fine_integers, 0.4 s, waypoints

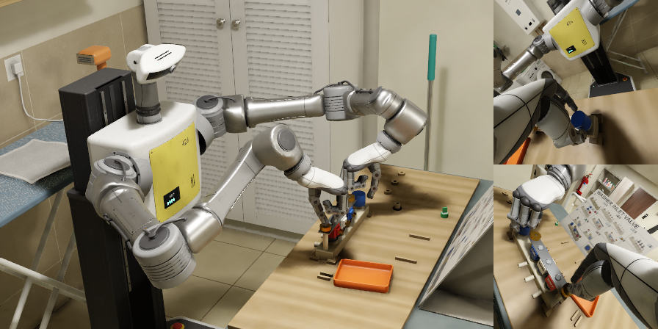R 605 -94 117, 3 2 -100, 87 48 4, 0, tips 17 41 134, 18 60 135, 7 47 81, -11 44 72. L 595 121 78, -4 -2 -100, 85 52 -4, 26, tips 14 -21 134, 17 -80 136, 7 -47 80, -11 -43 71. Base. Camera 1184 -1477 954, -45 79 -42, 88 47 -6
60529,-9431,11664,15863,26885,512,0,1694,4098,13442,1767,6033,13549,668,4711,8076,-1077,4358,7162,59499,12076,7831,-15285,-27222,614,2630,1372,-2088,13385,1650,-8017,13557,673,-4659,8050,-1079,-4306,7149,0,0,0

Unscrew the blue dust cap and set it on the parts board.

60548,-9435,11512,15859,26874,494,19,1656,4069,13451,1743,6059,13498,667,4692,8108,-1077,4289,7111,59523,12102,7871,-14647,-27633,549,1663,1494,-2624,13385,1662,-7160,13561,735,-4678,8031,-1080,-4297,7148,2,2,2
